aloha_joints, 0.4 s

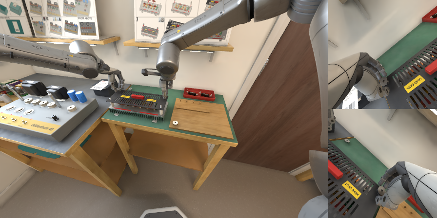R joints 128 43 -119 97 -90 53 -93, 631 -51 98, 0 0 -100, 99 -14 0, 29, tips 15 29 134, 25 74 135, 6 74 136, -11 43 65. L joints 118 64 -122 106 88 -31 47, 716 210 100, -1 0 -100, -92 38 1, 28, tips 15 -29 134, 26 -73 136, 7 -74 135, -10 -44 65. Torso joints 564. Base. Head -5 41. Camera 140 -6 421, 75 -6 -65, -8 -100 0
[2.058, 1.111, -2.122, 1.854, 1.533, -0.545, 0.818, 0.27, 0.015, -0.029, 0.134, 0.026, -0.073, 0.136, 0.007, -0.074, 0.135, -0.010, -0.044, 0.065, 2.232, 0.745, -2.075, 1.693, -1.563, 0.927, -1.627, 0.28, 0.015, 0.029, 0.134, 0.025, 0.074, 0.135, 0.006, 0.074, 0.136, -0.011, 0.043, 0.065, 0.564, 0.000, 0.000, 0.000, -0.082, 0.708]

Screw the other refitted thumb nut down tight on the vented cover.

[2.097, 0.969, -2.144, 1.893, 1.301, -1.008, 1.810, 0.20, 0.016, -0.033, 0.134, 0.026, -0.070, 0.135, 0.007, -0.068, 0.135, -0.010, -0.043, 0.071, 2.021, 0.953, -1.909, 1.691, -1.405, 0.659, -2.554, 0.20, 0.016, 0.033, 0.134, 0.025, 0.069, 0.135, 0.007, 0.072, 0.136, -0.011, 0.043, 0.071, 0.563, 0.000, 0.000, 0.000, -0.082, 0.708]
